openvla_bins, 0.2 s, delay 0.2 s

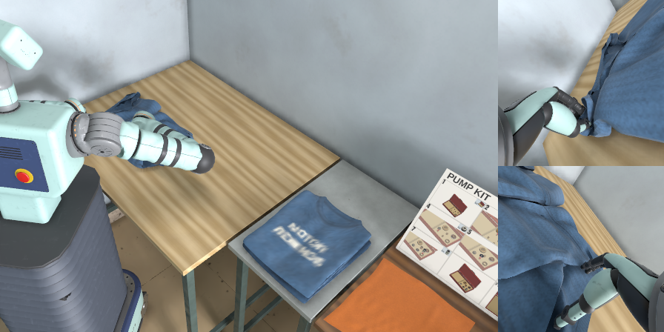R -327 -76 1727, -5 71 70, 57 -56 61, 81, tips 13 -10 103, 18 88 105, 3 89 105. L -646 -161 1771, -8 62 78, 22 78 -59, 0, tips 14 -34 103, 18 -46 105, 4 -46 104. Base. Camera 1174, 5 -72 -69

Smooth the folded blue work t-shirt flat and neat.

128 130 130 128 128 128 255 128 128 128 128 128 128 128 128 128 128 128 128 128 128 128 0 128 128 128 128 128 128 128 128 128 128 128 128
